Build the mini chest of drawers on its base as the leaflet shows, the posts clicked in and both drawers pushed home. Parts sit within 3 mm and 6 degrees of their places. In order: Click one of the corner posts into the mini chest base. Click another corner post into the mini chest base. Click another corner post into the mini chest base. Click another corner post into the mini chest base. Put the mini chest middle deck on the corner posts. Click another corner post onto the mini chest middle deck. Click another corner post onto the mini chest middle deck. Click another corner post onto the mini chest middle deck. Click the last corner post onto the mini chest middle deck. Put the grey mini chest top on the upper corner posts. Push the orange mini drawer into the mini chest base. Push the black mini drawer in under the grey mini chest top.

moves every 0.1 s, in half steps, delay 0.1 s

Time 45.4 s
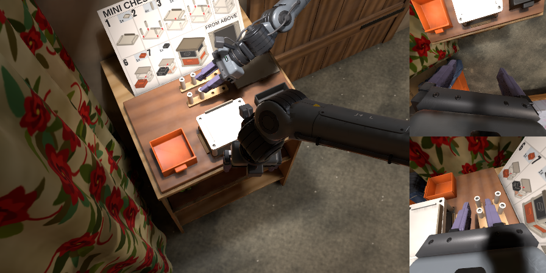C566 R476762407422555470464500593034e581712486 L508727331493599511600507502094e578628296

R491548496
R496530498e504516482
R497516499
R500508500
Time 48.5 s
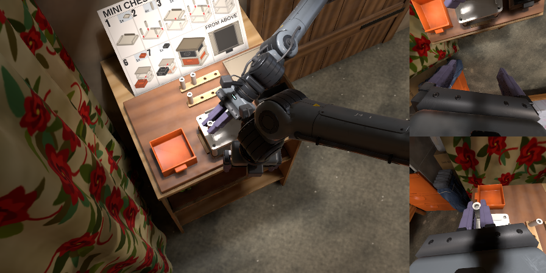C566 R483743361430554454444500583015e569720465 L508727331493599511600507502094e578628297

R507530480497496499500
R502522495
R498514501500500500500
R500508500
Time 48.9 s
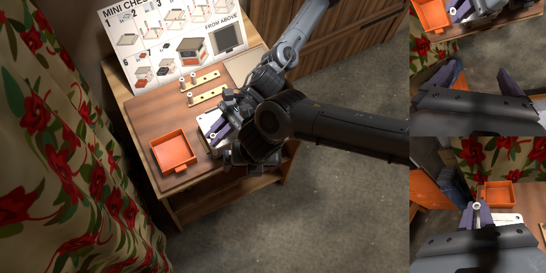C566 R484749357431554451442501582015e569721462 L508727331493599511600507502094e578628297

hold
hold
hold
R500506500
R503512501
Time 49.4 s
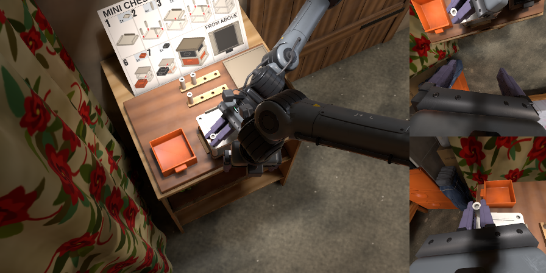C566 R484749357431554452443500582015e569721461 L508727331493599511600507502094e578628296

R503516501
R500518500
R503518501
R503516501
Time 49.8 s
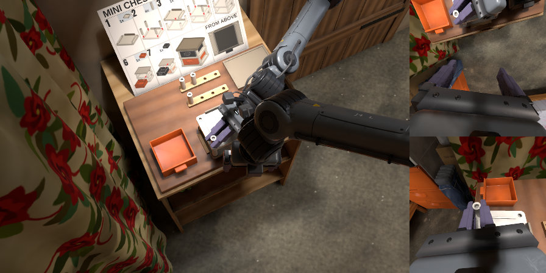C566 R484753357431554452443500582015e570721461 L508727331493599511600507502094e578628296

R504520502
R506526503
hold
hold
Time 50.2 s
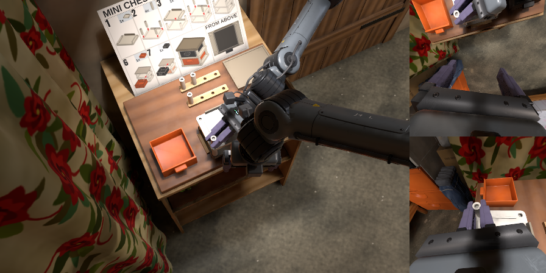C566 R484753357430552451443501582015e570721462 L508727331493599511600507502094e578628296

R504514502
R501504502504500495519
R501502502503500498500
hold
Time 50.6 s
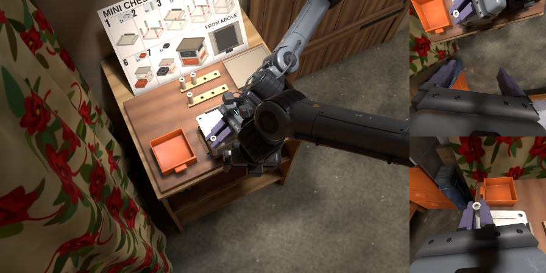C566 R484753357431554452443500582015e570721461 L508727331493599511600507502094e578628296

hold
R500502500
hold
hold
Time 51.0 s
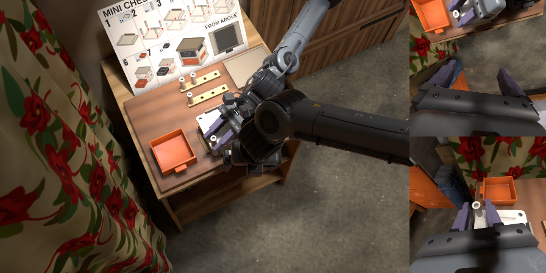C566 R485753357431554452443500582034e569721461 L508727331493599511600507502094e578628297

hold
R504484502
R507466505e504500507
R509448511e503496514
R509438520e500492521
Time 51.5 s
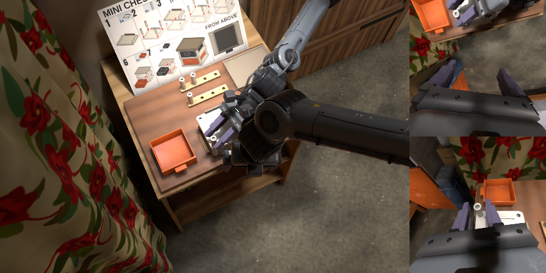C566 R485749358431554452443500582034e570721462 L508727331493599511600507502094e578628296

R500452544500506500500
R490478568500510500500
R483498588500512500500
R477506598500514500500e524476558
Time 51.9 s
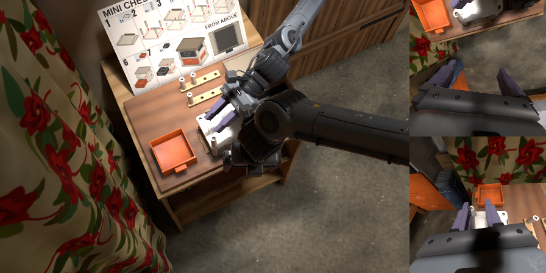C566 R485740370429554455447500585034e572717473 L508727331493599511600507502094e578628296

R476510603500516500500e527474556
R476510603500516500500e525470557
R475510606500516500500e522466554
R474512604500516500500e522466552
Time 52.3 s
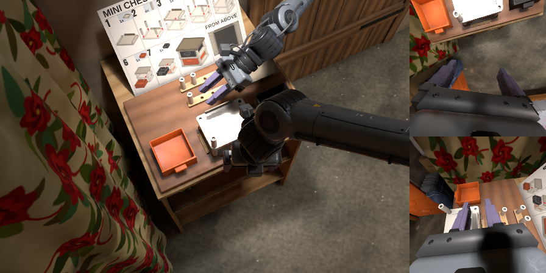C566 R480741390425554463456500590034e576712483 L508727331493599511600507502094e578628296

R476516603500516500500e521468545
R475520599500516500500e521472537
R476534580500512500500e516484521
R478550554500508500500e510502501
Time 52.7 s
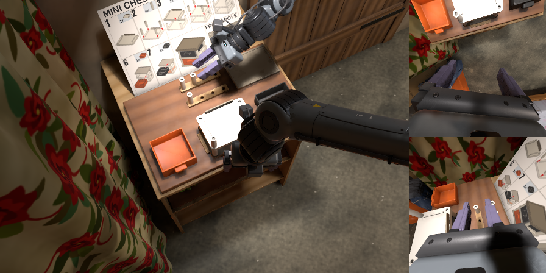C566 R474746415420554473468500595034e582704494 L508727331493599511600507502094e578628296

R481562527
R484568509
R484570500
R486566496
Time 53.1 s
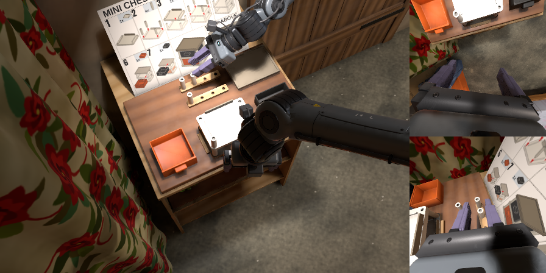C566 R470758421420554475470500595034e582707491 L508727331493599511600507502094e578628296

R491548496
R496528498
R497514499
R498508501
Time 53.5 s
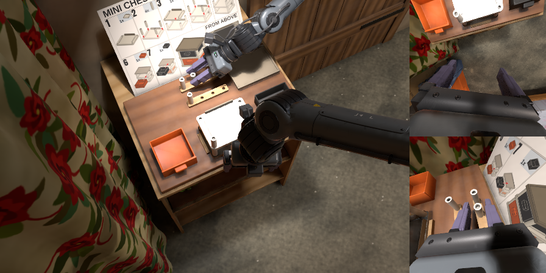C566 R468769420420554475470500595034e581711486 L508727331493599511600507502094e578628297

hold
hold
hold
R500500500500502500466
hold
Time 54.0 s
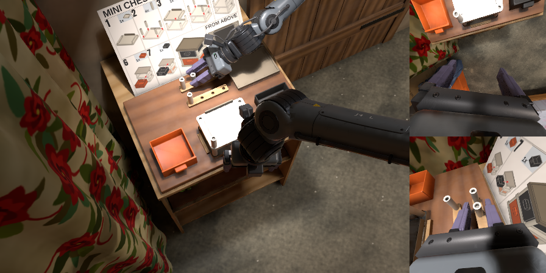C566 R468770420420554475471500596034e581712485 L508727331493599511600507502094e578628296

hold
hold
hold
hold
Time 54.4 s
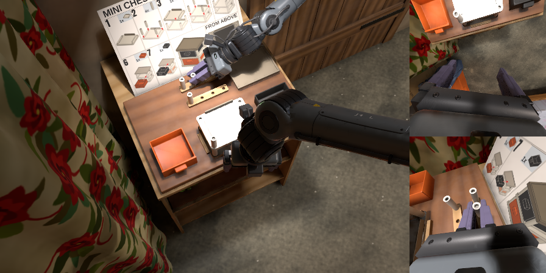C566 R468770420420554476471500596015e581712485 L508727331493599511600507502094e578628296

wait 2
R500492500
R500478500
R500452500e500486516
R501426502e499476526
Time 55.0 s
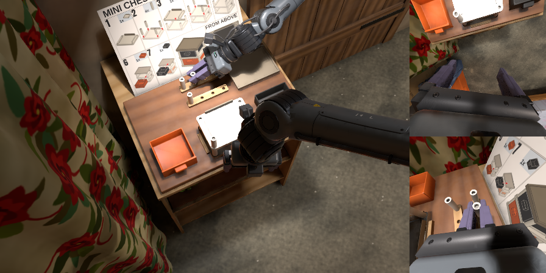C566 R468766420420554476471500596015e581710487 L508727331493599511600507502094e578628296

R502410495e492472527
R501408481e487478517
R506424458500494500500e482490501
R511448430500486500500e478504485
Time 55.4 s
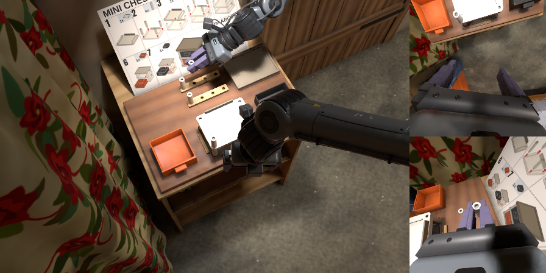C566 R468749418420554476471500596015e579706491 L508727331493599511600507502094e578628296

R513474410500484500500e473518469
R516492399500484500500e474528455
R517500396500482500500e476530449
R516502399500482500500e477530447
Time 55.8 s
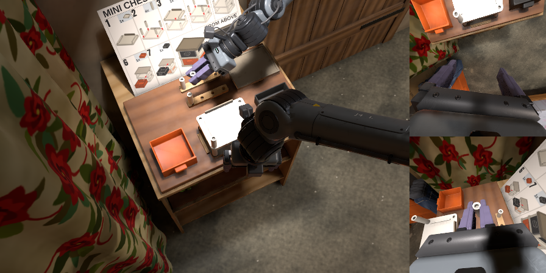C566 R472742397423554466459500591015e573711482 L508727331493599511600507502094e578628297

R514510414500486500500
R510524437500490500500
R506532462500494500500
R504528486
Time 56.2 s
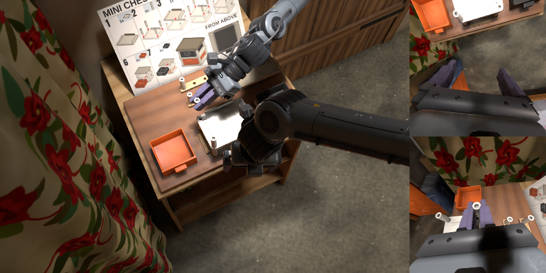C566 R474744381427555459451500587015e570715475 L508727331493599511600507502094e578628297

R502520499
R501512502
hold
hold
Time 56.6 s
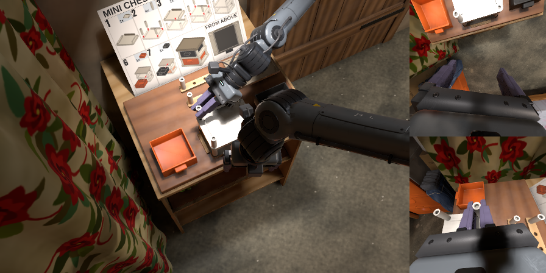C566 R475749379427554459450500587015e570716473 L508727331493599511600507502094e578628297

hold
hold
R499506498
R499514498
R500516500
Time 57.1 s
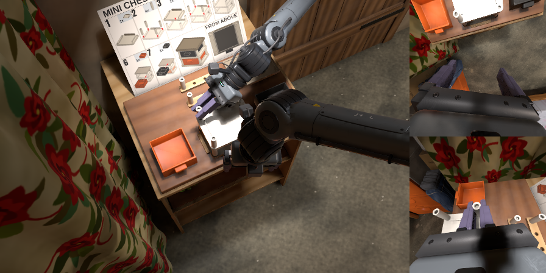C566 R474751379427555459450500587015e570716473 L508727331493599511600507502094e578628296

R502516499
R502516499
R503516501
R504522502
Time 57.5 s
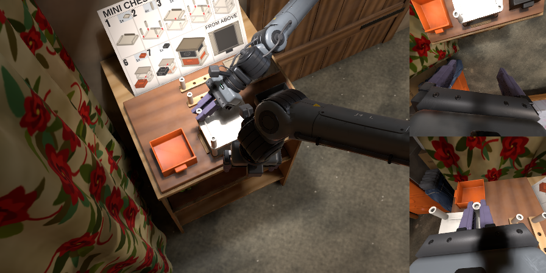C566 R474753379427554458450500587015e571717473 L508727331493599511600507502094e578628296

R505526502
R505526502
hold
hold
R503514501
